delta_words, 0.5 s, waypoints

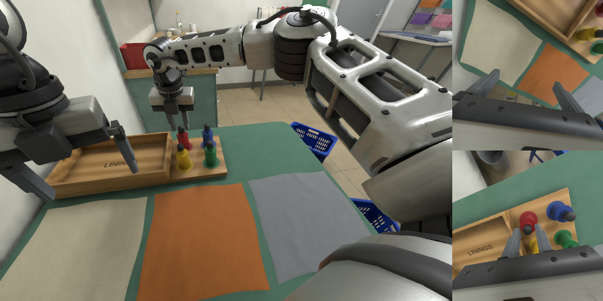R -146 303 451, -1 99 13, 100 0 6, 30. L -216 218 175, 0 100 0, 88 0 47, 110. Base. Head -28 42. Camera 412, 0 67 74, 100 0 0

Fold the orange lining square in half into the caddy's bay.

R up 121 near 1 tipaway 0 L right 0 tipaway 0 B500500500 E501501
